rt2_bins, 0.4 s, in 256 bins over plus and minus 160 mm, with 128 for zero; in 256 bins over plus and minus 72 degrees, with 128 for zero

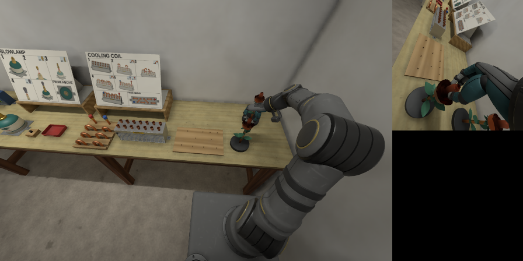R 493 -55 217, 0 -1 -100, 57 82 -1, 14, tips 11 24 104, 20 51 105, 5 50 105. Camera 15 164 732, 61 5 -79, 8 -100 0

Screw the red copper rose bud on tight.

0 128 128 127 128 127 59 255 129 128 128 128 128 128 128 128 128
